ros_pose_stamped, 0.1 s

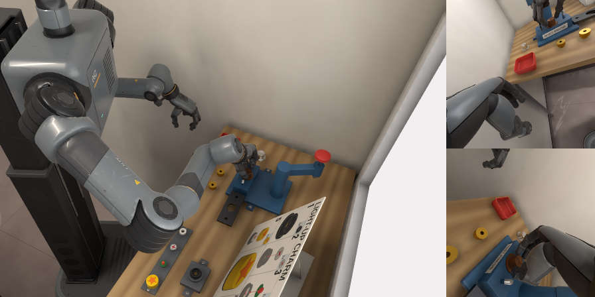R 533 -5 71, 34 -8 -94, 29 96 2, 26, tips 16 25 123, 25 67 125, 6 68 125, -13 40 67. L 313 237 44, -10 -1 -99, -99 -5 10, 40, tips 17 -18 123, 26 -75 124, 6 -75 125, -13 -40 67. Base. Camera 385 -759 932, 6 70 -71, 100 -2 6
right_pose: {position: {x: 0.5328, y: -0.0046, z: 0.0710}, orientation: {x: 0.144, y: 0.973, z: -0.016, w: 0.179}}
right_gripper: {position: 0.0257}
right_thumb: {thumb_x: 0.0165, thumb_y: 0.0255, thumb_z: 0.1234}
right_index: {index_x: 0.0253, index_y: 0.0669, index_z: 0.1245}
right_middle: {middle_x: 0.0056, middle_y: 0.0683, middle_z: 0.1246}
right_ring: {ring_x: -0.0131, ring_y: 0.0404, ring_z: 0.0667}
left_pose: {position: {x: 0.3128, y: 0.2366, z: 0.0438}, orientation: {x: 0.724, y: -0.688, z: -0.034, w: 0.039}}
left_gripper: {position: 0.0404}
left_thumb: {thumb_x: 0.0166, thumb_y: -0.0182, thumb_z: 0.1234}
left_index: {index_x: 0.0261, index_y: -0.0753, index_z: 0.1243}
left_middle: {middle_x: 0.0056, middle_y: -0.0750, middle_z: 0.1247}
left_ring: {ring_x: -0.0131, ring_y: -0.0402, ring_z: 0.0667}
base: {forward: 0.0000, left: 0.0000, turn_left: 0.000}

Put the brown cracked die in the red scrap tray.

right_pose: {position: {x: 0.5326, y: -0.0072, z: 0.0641}, orientation: {x: 0.144, y: 0.974, z: -0.025, w: 0.174}}
right_gripper: {position: 0.0237}
right_thumb: {thumb_x: 0.0165, thumb_y: 0.0246, thumb_z: 0.1234}
right_index: {index_x: 0.0253, index_y: 0.0655, index_z: 0.1245}
right_middle: {middle_x: 0.0056, middle_y: 0.0660, middle_z: 0.1245}
right_ring: {ring_x: -0.0132, ring_y: 0.0397, ring_z: 0.0664}
left_pose: {position: {x: 0.3137, y: 0.2365, z: 0.0437}, orientation: {x: 0.724, y: -0.688, z: -0.034, w: 0.040}}
left_gripper: {position: 0.0407}
left_thumb: {thumb_x: 0.0167, thumb_y: -0.0181, thumb_z: 0.1234}
left_index: {index_x: 0.0259, index_y: -0.0750, index_z: 0.1243}
left_ring: {ring_x: -0.0132, ring_y: -0.0404, ring_z: 0.0659}
